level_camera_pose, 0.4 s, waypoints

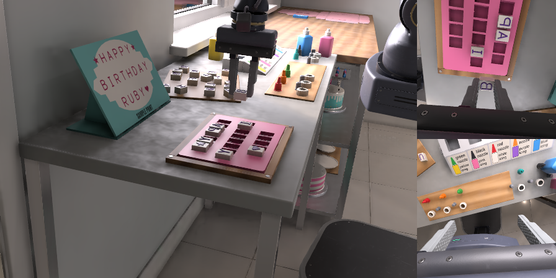R 327 52 1336, 0 100 0, 48 0 88, 110. L 82 248 855, -1 100 0, -96 -1 28, 25. Camera 322, 2 39 92, 100 -6 0
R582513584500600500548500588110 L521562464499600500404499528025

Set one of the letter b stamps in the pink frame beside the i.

L525568456500600500405500531016
